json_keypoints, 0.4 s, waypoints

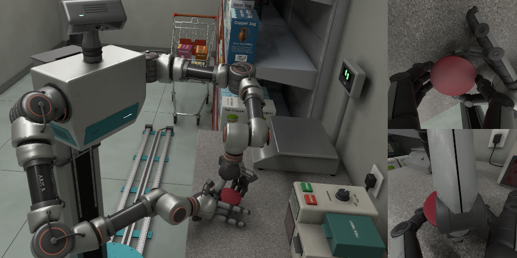R 559 82 36, 33 90 -30, 94 -34 2, 77, tips 0 -51 145, 23 102 130, 0 44 147, -23 102 130. L 561 88 59, 0 0 -100, -25 -97 0, 86, tips 0 54 145, 23 -44 146, 0 -50 146, -23 -46 147. Base. Camera 971 -820 855, -46 74 -49, 83 55 5
{"right": {"points": [519.8, -25.2, 72.4, 513.4, 98.7, 35.2, 605.1, 65.8, 37.6], "thumb": [0.0, -50.8, 145.2], "index": [23.0, 102.2, 129.6], "middle": [0.0, 44.4, 146.7], "ring": [-23.0, 102.2, 129.6]}, "left": {"points": [561.0, 88.3, 179.4, 548.1, 36.9, 59.4, 574.2, 139.9, 59.5], "thumb": [0.0, 53.9, 145.4], "index": [23.0, -43.9, 146.4], "middle": [0.0, -50.1, 146.4], "ring": [-23.0, -45.8, 146.5]}, "base": [0.0, 0.0, 0.000]}

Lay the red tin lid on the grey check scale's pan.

{"right": {"points": [519.3, -25.6, 74.3, 520.7, 95.5, 37.3, 596.5, 68.4, 39.4], "thumb": [0.0, -3.9, 133.2], "index": [23.0, 91.1, 138.9], "middle": [0.0, -21.9, 114.5], "ring": [-23.0, 91.1, 138.9]}, "left": {"points": [560.6, 88.5, 187.7, 549.7, 44.5, 67.7, 572.0, 132.6, 67.7], "thumb": [0.0, 6.3, 134.5], "index": [23.0, -17.0, 142.5], "middle": [0.0, -18.1, 142.4], "ring": [-23.0, -15.8, 141.5]}}
